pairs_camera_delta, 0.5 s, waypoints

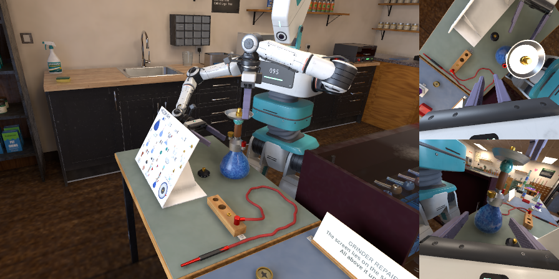R 30 4 1342, 76 50 -42, -58 21 -79, 120. L 138 -97 1059, -3 90 42, 18 -41 89, 28. Base. Camera 687, 3 -91 -42

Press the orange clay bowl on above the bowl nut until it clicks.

R: position x=-112 y=-73 z=+114 rotation rx=+12.7 ry=-22.7 rz=+15.1 grip=-42 | L: position x=+1 y=+128 z=+1 rotation rx=+0.3 ry=-20.9 rz=-9.9 | base forward=+0 left=+0 turn_left=+0.0
